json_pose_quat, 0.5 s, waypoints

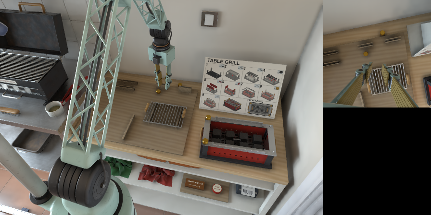R 777 65 143, -2 -1 -100, -18 -98 1, 40. Base. Camera -176 -402 1054, 61 32 -72, 41 -91 -5
{"arm": {"position": [0.777, 0.065, 0.143], "rotation": [0.005, 0.996, -0.091, -0.008], "gripper": 0.040}, "base": [0.000, 0.000, 0.000]}

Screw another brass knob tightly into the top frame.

{"arm": {"position": [0.832, 0.128, 0.087], "rotation": [0.001, 0.993, 0.121, -0.001]}, "base": [0.000, 0.000, 0.001]}
